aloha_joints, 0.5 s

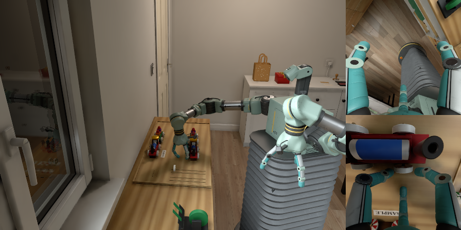R joints 78 42 -82 76 -129 115 132, 538 -298 811, -17 5 -98, 72 68 -9, 50, tips 0 -32 147, 30 18 147, -28 16 147. L joints 148 66 -117 105 -116 142 -48, 364 399 1131, 0 0 -100, 85 -52 0, 142, tips 0 82 147, 71 -41 147, -71 -41 147. Torso joints 295. Base. Camera 965 1107 1697, -23 -89 -39, -97 25 0
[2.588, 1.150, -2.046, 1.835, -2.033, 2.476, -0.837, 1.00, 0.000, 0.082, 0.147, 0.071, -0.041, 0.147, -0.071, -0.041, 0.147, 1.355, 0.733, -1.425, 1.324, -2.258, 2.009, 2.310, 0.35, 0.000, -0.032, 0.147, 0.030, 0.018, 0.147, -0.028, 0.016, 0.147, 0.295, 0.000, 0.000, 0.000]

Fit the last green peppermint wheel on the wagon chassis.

[2.589, 1.151, -2.046, 1.836, -2.033, 2.477, -0.837, 1.00, 0.000, 0.082, 0.147, 0.071, -0.041, 0.147, -0.071, -0.041, 0.147, 1.384, 0.672, -1.471, 1.160, -2.216, 2.066, 2.182, 0.17, 0.000, -0.019, 0.146, 0.017, 0.010, 0.146, -0.016, 0.009, 0.146, 0.295, 0.000, 0.000, 0.000]
